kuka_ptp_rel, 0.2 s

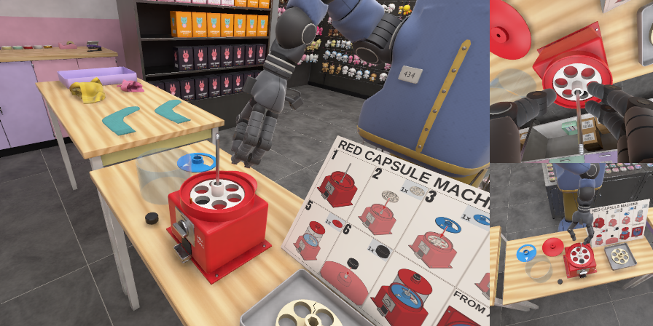R joints 129 21 -122 120 -66 2 114, 725 -79 975, 35 -11 -93, 35 94 2, 45, tips 0 -34 177, 15 33 178, -15 33 178. Torso joints 580. Camera 1028 380 1243, -50 -72 -48, -84 55 4

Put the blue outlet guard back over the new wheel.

PTP_REL {A1 0.54, A2 5.22, A3 -1.73, A4 4.23, A5 1.45, A6 -2.92, A7 -4.82}
GRIP(45.5)
